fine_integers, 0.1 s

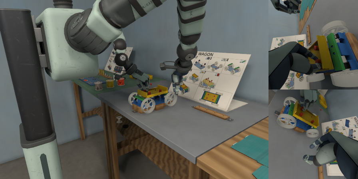R 421 -200 142, 0 1 -100, 55 84 0, 13, tips 12 21 105, 13 57 105, 5 37 62, -9 34 55. L 416 18 97, 32 14 -93, -50 87 -4, 3, tips 13 -28 105, 13 -50 106, 5 -36 58, -9 -34 51. Base. Camera -120 -728 374, 51 81 -28, 84 -54 -4
42140,-19973,14219,-8996,-30048,-75,1309,1244,2130,10469,1298,5716,10527,521,3683,6194,-850,3366,5507,41577,1844,9682,-7243,26859,780,302,1259,-2771,10468,1340,-5028,10580,498,-3639,5827,-866,-3415,5118,0,0,0

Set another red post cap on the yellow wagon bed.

42150,-19976,14209,-8996,-30046,-61,1299,1206,2140,10463,1254,5658,10550,518,3681,6203,-849,3368,5477,41577,1847,9654,-7234,26862,789,38,1358,-3071,10368,1340,-4727,10480,491,-3625,5855,-867,-3416,5167,-4,9,-1
